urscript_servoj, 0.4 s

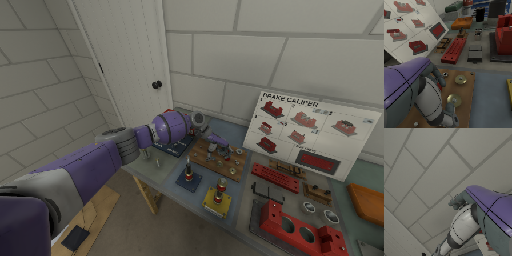R joints 38 50 21 129 -102 52 -103, 459 -226 468, 37 92 -9, 91 -35 21, 96, tips 15 -12 123, 21 106 124, 4 106 125, -13 107 122. L joints 81 26 -71 63 105 -62 -35, 527 28 41, -33 -18 -93, -43 90 -3, 23, tips 16 -20 106, 17 -73 107, 6 -43 74, -10 -41 66. Torso joints 481. Base. Camera 142 28 523, 74 26 -63, 33 -94 0
servoj([0.6696, 0.8753, 0.3656, 2.2540, -1.7787, 0.9019, -1.7965]) # right
rq_move(0) # right
set_thumb([0.015, -0.012, 0.123]) # right
set_index([0.021, 0.106, 0.124]) # right
set_middle([0.004, 0.106, 0.125]) # right
set_ring([-0.013, 0.107, 0.122]) # right
servoj([1.4114, 0.4460, -1.2316, 1.0973, 1.8241, -1.0853, -0.6153]) # left
rq_move(194) # left
set_thumb([0.016, -0.020, 0.106]) # left
set_index([0.017, -0.073, 0.107]) # left
set_middle([0.006, -0.043, 0.074]) # left
set_ring([-0.010, -0.041, 0.066]) # left
set_torso([0.481])
set_base([0.000, 0.000, 0.0000])

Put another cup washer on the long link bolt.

servoj([0.6697, 0.8755, 0.3658, 2.2546, -1.7793, 0.9020, -1.7957]) # right
servoj([1.3594, 0.4396, -1.2334, 1.0988, 1.8052, -1.0463, -0.6362]) # left
rq_move(195) # left
set_thumb([0.016, -0.021, 0.106]) # left
set_index([0.016, -0.073, 0.107]) # left
set_middle([0.006, -0.043, 0.073]) # left
set_ring([-0.010, -0.041, 0.065]) # left
